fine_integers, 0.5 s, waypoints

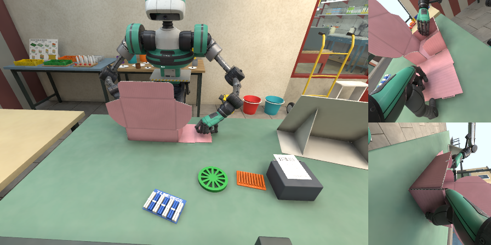R 499 -132 804, 59 -2 -80, -1 100 -3, 4, tips 12 43 124, 21 62 124, 4 62 124, -12 62 122, -27 64 109. L 492 254 784, 2 -9 -100, -28 96 -9, 29, tips 15 -15 108, 16 -75 107, 6 -44 75, -10 -40 66, -21 -39 59. Base. Camera 1207 197 1297, -84 -7 -53, -8 100 1
49948,-13209,80358,-219,25043,-409,396,1250,4296,12380,2112,6159,12432,400,6224,12433,-1220,6207,12153,-2690,6408,10889,49227,25405,78364,-4389,30953,-1414,2929,1513,-1520,10826,1634,-7542,10728,649,-4356,7459,-965,-4028,6589,-2141,-3861,5933,0,0,0

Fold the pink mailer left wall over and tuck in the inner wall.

49988,-13313,78958,-306,25023,-484,0,1768,6707,11287,2020,5164,12159,428,5854,12310,-1192,5929,12072,-2681,6374,10882,49388,23954,80852,-4352,30737,-3309,1406,1845,-2119,10521,1634,-7553,10733,650,-4356,7468,-947,-4034,6646,-2120,-3859,5936,0,-9,-2
